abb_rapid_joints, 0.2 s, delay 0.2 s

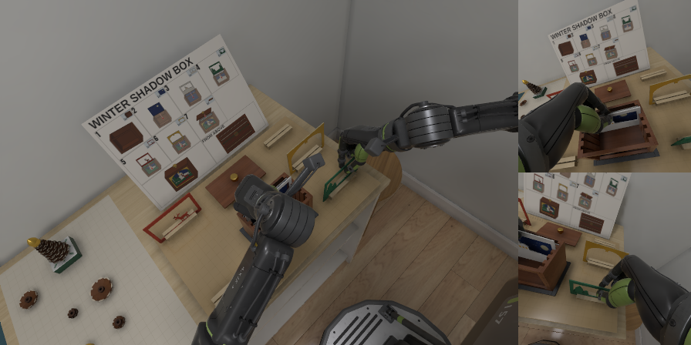R joints 44 59 -51 130 40 -75 79, 443 -183 110, 5 31 -95, 98 -18 -1, 0, tips 15 35 125, 16 53 126, 7 44 74, -10 40 66, -21 39 60. L joints 56 22 -60 114 25 -94 83, 499 12 145, 13 -29 -95, -98 -19 -7, 0, tips 16 -39 124, 17 -51 126, 6 -45 62, -10 -43 56, -22 -42 51. Torso joints 451. Base. Camera 229 161 728, 48 -26 -84, -66 -74 -15
T_ROB_R: MoveAbsJ [43.6,58.7,-51.3,130.3,40.2,-75.0,79.2], vmax, fine, tool0;
T_ROB_R: g_MoveTo 0.0;
T_ROB_R: Set_thumb [15.0,34.8,124.5];
T_ROB_R: Set_index [16.4,52.9,125.8];
T_ROB_R: Set_middle [6.6,43.7,73.7];
T_ROB_R: Set_ring [-9.9,40.5,66.0];
T_ROB_R: Set_little [-21.0,39.0,59.6];
T_ROB_L: MoveAbsJ [56.1,22.0,-59.6,114.4,24.7,-94.4,83.4], vmax, fine, tool0;
T_ROB_L: g_MoveTo 0.0;
T_ROB_L: Set_thumb [15.9,-39.2,124.1];
T_ROB_L: Set_index [17.4,-51.0,125.6];
T_ROB_L: Set_middle [6.1,-45.3,62.4];
T_ROB_L: Set_ring [-10.3,-42.8,55.8];
T_ROB_L: Set_little [-21.9,-41.8,50.9];
Set_torso [450.7];
Set_base [0.0,0.0,0.0];

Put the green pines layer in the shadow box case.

T_ROB_R: MoveAbsJ [43.6,58.7,-51.3,130.3,40.3,-75.0,79.1], vmax, fine, tool0;
T_ROB_R: Set_thumb [15.0,40.5,123.3];
T_ROB_R: Set_index [17.0,47.5,124.1];
T_ROB_R: Set_middle [6.5,44.0,73.2];
T_ROB_R: Set_ring [-10.0,40.6,65.9];
T_ROB_R: Set_little [-20.8,38.9,59.7];
T_ROB_L: MoveAbsJ [54.3,22.4,-60.6,113.9,22.8,-92.6,83.6], vmax, fine, tool0;
T_ROB_L: Set_thumb [18.3,-51.3,120.0];
T_ROB_L: Set_index [18.8,-40.1,121.5];
T_ROB_L: Set_middle [6.1,-45.4,62.3];
T_ROB_L: Set_ring [-10.4,-43.0,55.4];
T_ROB_L: Set_little [-21.4,-41.1,51.0];
